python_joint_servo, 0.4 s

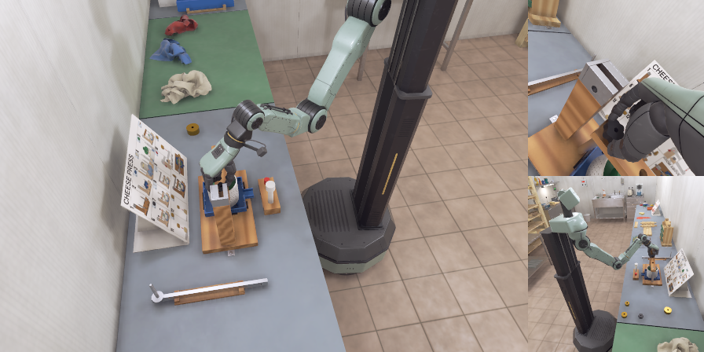R joints -45 36 93 -11 -92 13, 582 466 1059, 1 0 -100, 89 46 1, 18, tips 9 30 149, 30 79 151, 8 54 83, -13 51 75. Torso joints 698. Base. Camera 436 1217 1969, 1 -66 -75, -100 2 -3
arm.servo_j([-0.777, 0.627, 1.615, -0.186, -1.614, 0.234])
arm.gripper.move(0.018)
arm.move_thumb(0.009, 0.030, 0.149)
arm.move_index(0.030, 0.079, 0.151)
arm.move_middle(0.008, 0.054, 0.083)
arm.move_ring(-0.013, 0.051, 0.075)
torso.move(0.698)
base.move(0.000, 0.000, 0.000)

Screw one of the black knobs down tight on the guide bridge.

arm.servo_j([-0.778, 0.629, 1.615, -0.187, -1.616, 0.234])
arm.gripper.move(0.006)
arm.move_thumb(0.019, 0.030, 0.148)
arm.move_index(0.020, 0.080, 0.150)
arm.move_ring(-0.013, 0.050, 0.074)
